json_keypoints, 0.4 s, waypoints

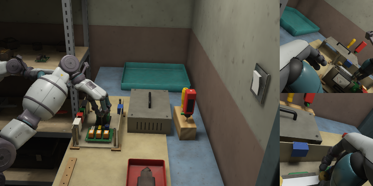R 532 -214 897, 14 -2 -99, 38 -92 8, 11, tips 23 35 152, 36 77 155, 7 56 145. L 416 44 936, 7 -92 -39, -100 -7 0, 105, tips 21 5 153, 30 -121 155, 6 -121 154. Base. Camera 77 -1203 1549, 50 74 -45, 84 -54 3
{"right": {"points": [515.2, -211.1, 1016.0, 526.0, -199.7, 896.0, 537.9, -228.3, 898.4], "thumb": [23.3, 34.9, 152.3], "index": [35.8, 77.0, 155.0], "middle": [7.3, 55.9, 144.8]}, "left": {"points": [407.8, 153.8, 983.2, 353.2, 39.1, 936.3, 478.4, 48.2, 936.3], "thumb": [21.4, 5.0, 153.1], "index": [29.9, -121.0, 154.7], "middle": [5.7, -120.8, 154.5]}, "base": [0.0, 0.0, 0.000]}

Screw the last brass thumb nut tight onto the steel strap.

{"right": {"points": [517.6, -213.0, 1021.3, 518.9, -187.1, 900.2, 552.0, -238.9, 905.2], "thumb": [21.7, 29.6, 153.6], "index": [33.6, 85.3, 154.8], "middle": [9.3, 94.3, 155.5]}, "left": {"points": [408.6, 153.6, 982.9, 353.9, 38.9, 936.0, 479.1, 48.0, 935.9], "thumb": [21.5, 4.6, 153.2], "middle": [5.7, -121.0, 154.5]}, "base": [0.2, 0.0, 0.000]}
